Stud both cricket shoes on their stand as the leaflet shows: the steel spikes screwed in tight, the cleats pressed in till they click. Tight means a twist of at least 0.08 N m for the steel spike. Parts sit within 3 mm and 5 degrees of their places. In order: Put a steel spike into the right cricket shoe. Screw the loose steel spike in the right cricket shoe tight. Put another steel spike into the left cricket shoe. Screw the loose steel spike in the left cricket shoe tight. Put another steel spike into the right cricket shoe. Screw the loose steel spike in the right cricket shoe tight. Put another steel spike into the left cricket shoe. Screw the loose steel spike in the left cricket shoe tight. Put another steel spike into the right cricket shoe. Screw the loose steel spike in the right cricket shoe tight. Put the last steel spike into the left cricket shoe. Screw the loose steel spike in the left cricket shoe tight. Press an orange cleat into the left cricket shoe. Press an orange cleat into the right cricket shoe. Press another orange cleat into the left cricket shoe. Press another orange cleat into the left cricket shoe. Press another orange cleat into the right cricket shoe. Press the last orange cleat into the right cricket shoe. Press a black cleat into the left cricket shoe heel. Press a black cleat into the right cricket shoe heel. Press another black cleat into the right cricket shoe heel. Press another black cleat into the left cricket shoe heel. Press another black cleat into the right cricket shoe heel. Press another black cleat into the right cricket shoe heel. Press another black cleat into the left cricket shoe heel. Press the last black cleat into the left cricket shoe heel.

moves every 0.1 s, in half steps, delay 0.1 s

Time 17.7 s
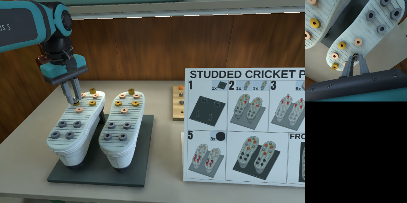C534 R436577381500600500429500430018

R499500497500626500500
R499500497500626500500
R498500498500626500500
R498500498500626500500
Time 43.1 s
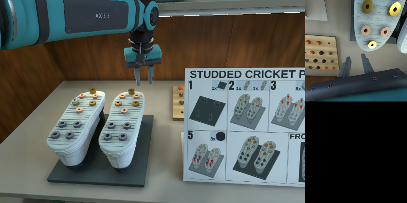C534 R492579407497599515403501477032

R605558512504470493500
R603556512502470492500
R605554516499470491500
R606546516497468492500
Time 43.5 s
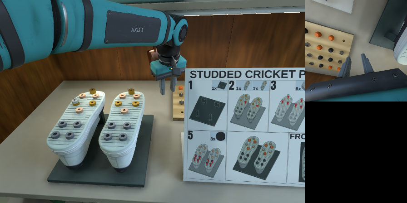C534 R512590409498599517410505457032

R610540517493468492500
R613530516491468492500
R614526515489468495500
R615520515488468496500
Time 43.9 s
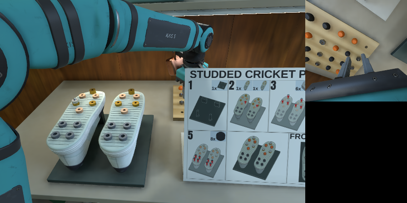C534 R533598413499599512421507439032

R614518516487468494500
R603516516488470495500
R589516514489476497500
R565514510490482498500
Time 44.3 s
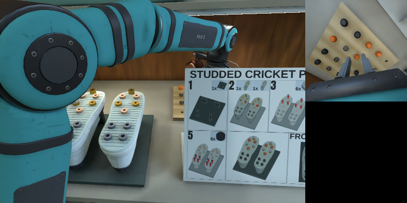C534 R555602416499600504436502423032

R543510506493488498500
R521502501
hold
hold
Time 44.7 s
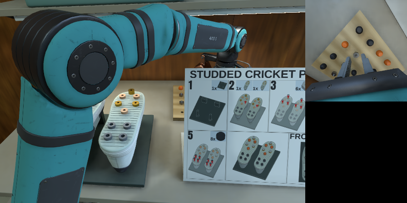C534 R562604418500600499441500419032

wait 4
R498500497
hold
hold
hold
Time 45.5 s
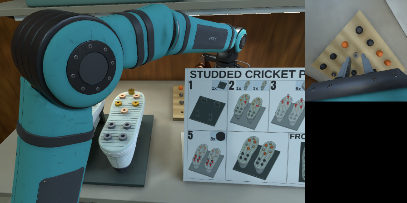C534 R562605418500600500441500419032

R497506500500498500500
R497516500
R497522500
R499520498
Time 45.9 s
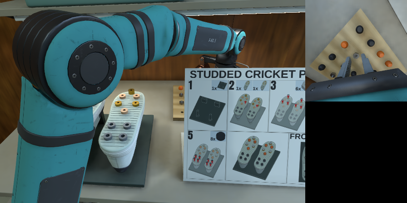C534 R562607418500600499442500419032

R498516497
R498510497502498499500
R499504498
R499500498
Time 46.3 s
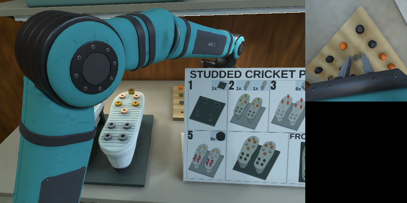C534 R562610418500600500442500418032

hold
R499498498500500500481
hold
hold
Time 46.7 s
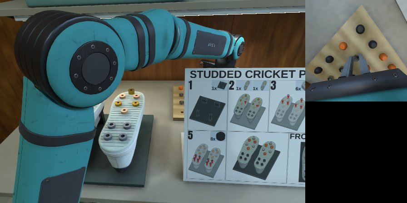C534 R562611418501600500443500418018

hold
R499494498
R499482498500500500493
R498472497500500500504
R498474497
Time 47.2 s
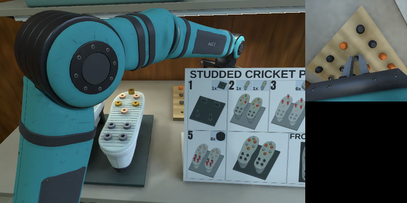C534 R562609418500600500443500418018

hold
hold
hold
hold
hold
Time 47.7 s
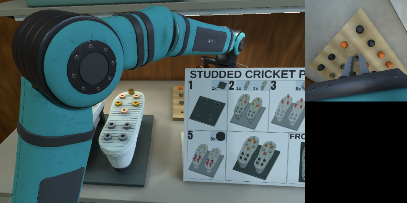C534 R562607418500600500443500418018

R490492492
R478484486503498500500
R454472473503494500500
R433464464504490499500
R413462453504488499500
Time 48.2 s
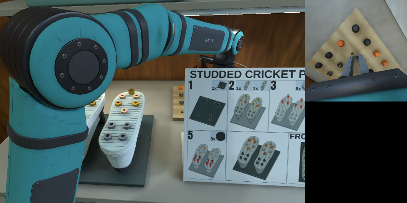C534 R558605416500600501444501417018

R400460446506488498500
R394460443503486498500
R391456446502486499500
R394450454500484500500
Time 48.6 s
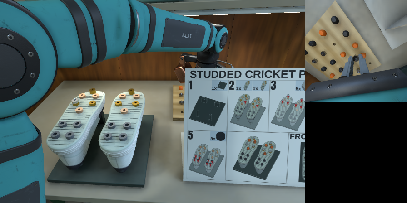C534 R540598406502600504451504413018

R395444460498484501500
R395438465496486500500
R394436465494486501500
R393436466494486501500
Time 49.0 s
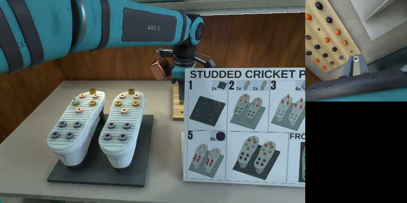C534 R520588399502600503460504408018

R394438463494486502500
R393442459496488501500
R393448455499488503500
R391456450499488503500
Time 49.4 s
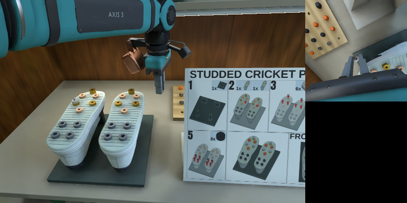C534 R500577392502600500469501405018

R392468448499488504500
R397482453499490502500
R410494458501492502500
R432502467500494502500
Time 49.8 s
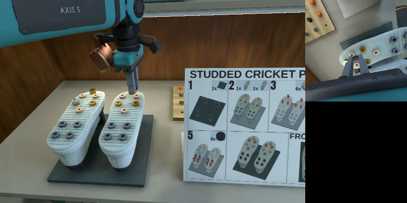C534 R480571383501600500476500403018

R454504478
R475504489
hold
hold
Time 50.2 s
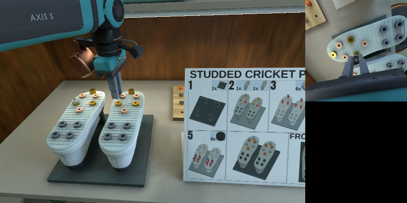C534 R470572378500600500479500402018

hold
hold
R500504498
R500510498
R499516496
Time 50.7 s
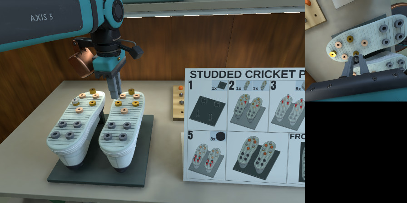C534 R470572378500600500478500402018

R499514496
R500512498
R500508498
R500508498
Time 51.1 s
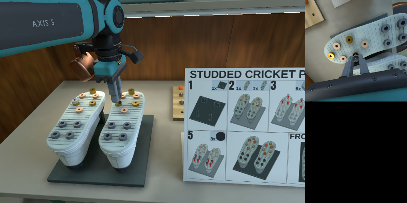C534 R470575378500600500478500402018

R500506498
hold
hold
R500500498500544500500
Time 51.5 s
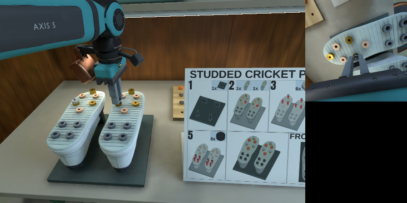C534 R470577378500600500478500402018

R500500498500590500500
R499500498501620502500
R499500498501624502500
R500500497500626500500
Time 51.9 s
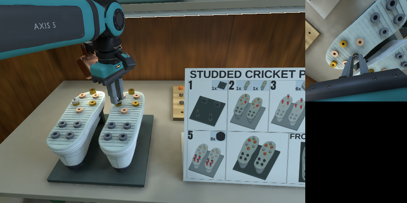C534 R470577378500600500437500422018

R500500497500626500500
R499500497500626500500
R499500498500624500500
R498500496500624500500
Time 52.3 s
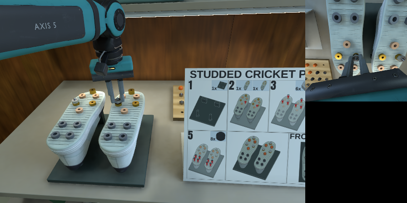C534 R470577378500600500400500494018

R497500496500624500500
R497500497500626500500
R498500497500626500500
R497500497500626500500
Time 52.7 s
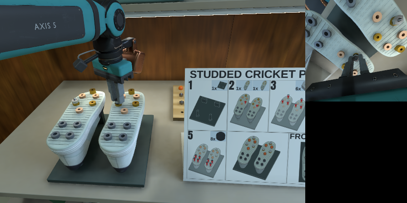C534 R470577378500600500428500569018

R497498498500624500500
R497498497500624500500
R496498497500626502500
R496498498500626502500
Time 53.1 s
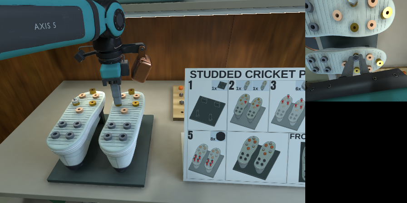C534 R470577378501600500501500600018

R498498498500626500500
R497498499500624500500
R497498500501624502500
R496498499501624501500
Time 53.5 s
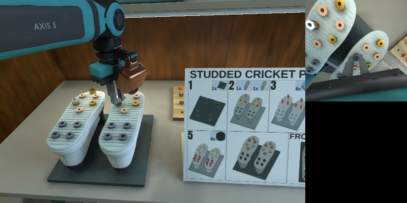C534 R470577378501600500574500567018

R498498499502618501500
R498498499499580502500
R498498500500538502500
hold
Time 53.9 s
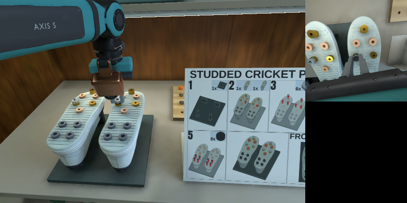C534 R470577378500600500600500501018

hold
hold
R500498498500500500500
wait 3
R498498500502456500510
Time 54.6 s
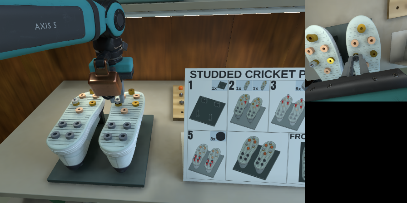C534 R470577378500600499600500496018

R498498500502414500509
R498498500500386500500
R498498498500382500500
R499498497500380500500
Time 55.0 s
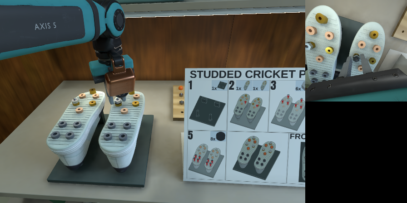C534 R470577378500600499587500549027

R500498497500378500500
R500498497500378500500
R499498498500378500500
R499498498502380499500
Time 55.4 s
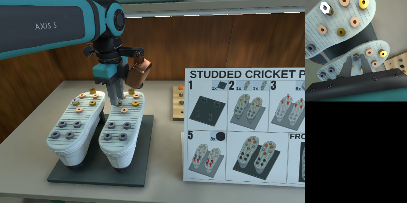C534 R470577378500600499525501597027

R500498498502380500500
R500498498502380500500
R500498498500378500500
R499498497500378500500
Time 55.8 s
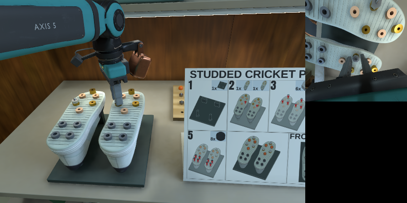C534 R470577378500600500448500585027

R500498497500378500500
R500498497500380500500
R501498497500380500500
R499498498500380500500
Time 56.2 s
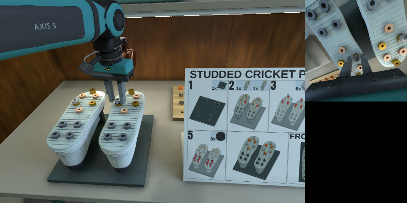C534 R470577378500600500402501521027

R500498498500378502500
R500498498500378502500
R501498498500380500500
R498498499502380501500
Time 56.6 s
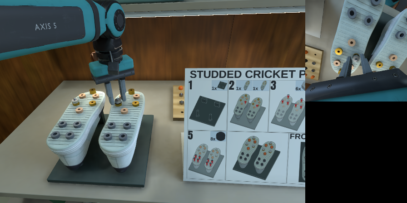C534 R470577378500600500417500444027

R498498499500380500500
R500500497500378500500
R501500497500378500500
R499498498500380500500
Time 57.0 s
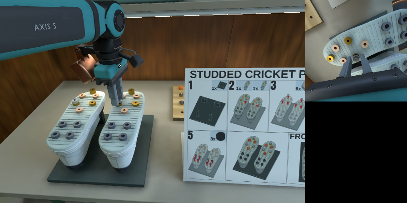C534 R470577378500600500483500401027

R498498498500384500500
R498498498500420500500
R499498497500462500500
hold
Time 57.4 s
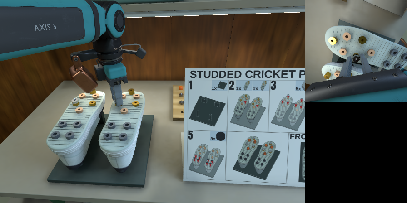C534 R470577378500600500546500411027

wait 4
R501498498
hold
hold
hold
R499498497500544500486
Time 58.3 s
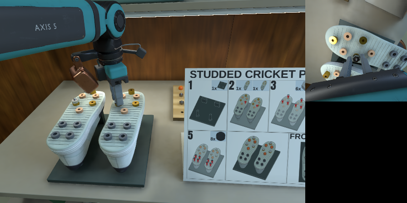C534 R470577378500600500547500412027

R499498497500590500500
R499498497500618500500
R500498498500620500500
R500498498500620500500
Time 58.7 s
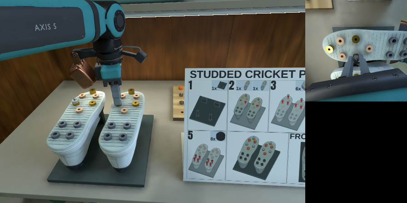C534 R470577378500600500502500400019

R500498498500622500492
R499498498500622500500
R501498497500622500500
R500498497501620499500
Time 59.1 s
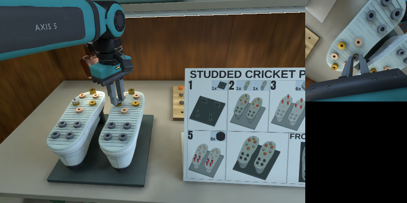C534 R470577378500600500429500429019

R499498497501620498500
R499498497500622500500
R500498498500622500500
R500498498500622500500
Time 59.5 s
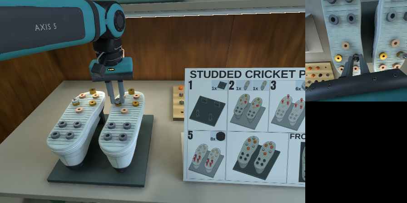C534 R470577378500600500400500502019

R500498498502620500500
R499498498502620499500
R500498497499622498500
R500498497499622499500
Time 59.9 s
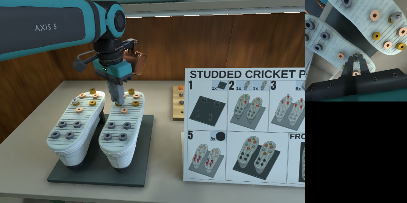C534 R470577378500600500432500573019

R499498497500622500500
R499498497500620500500
R498498498500620500504
R500498498500620500500
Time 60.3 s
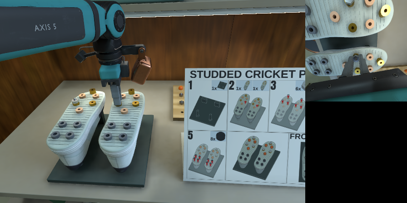C534 R470577378500600500506500600018

R499498498500622500500
R499498498500622500500
R499498498500622500500
R498498499502622501500
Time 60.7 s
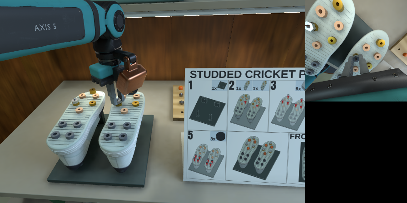C534 R470577378501600500576500565018

R499498497500614500500
R499498498499576502500
R500498498500534502500
hold
